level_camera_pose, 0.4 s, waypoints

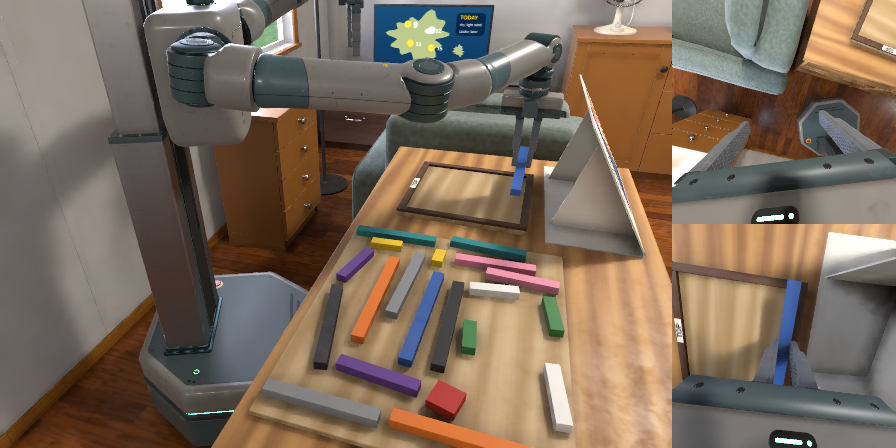R 438 491 1102, 0 100 -1, 93 -1 -38, 21. L 45 302 1571, 0 100 0, 7 0 -100, 128. Base. Camera 595, -2 51 86, 100 3 0
R610623526500600499593499462021 L511576643500600500507500400128 B500500500

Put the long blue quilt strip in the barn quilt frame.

R611631524501600505593501463018
